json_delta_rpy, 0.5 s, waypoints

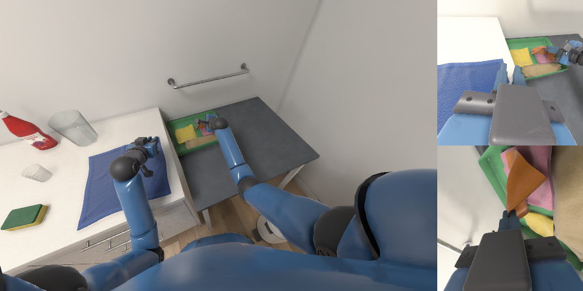R 770 -46 873, 77 28 -57, -62 11 -78, 4. L 557 197 999, 88 -13 -47, -14 -99 0, 16. Base. Head -10 52. Camera 104 -13 1488, 60 -11 -79, -17 -98 0

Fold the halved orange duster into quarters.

{"right": {"position": {"x": -16.0, "y": 13.2, "z": -31.5}, "rotation": {"roll": -2.5, "pitch": 5.2, "yaw": 1.0}, "grip": 0.06}, "left": {"position": {"x": 0.2, "y": -0.1, "z": -0.1}}, "base": {"forward": -0.2, "left": -0.1, "turn_left": 0.0}}
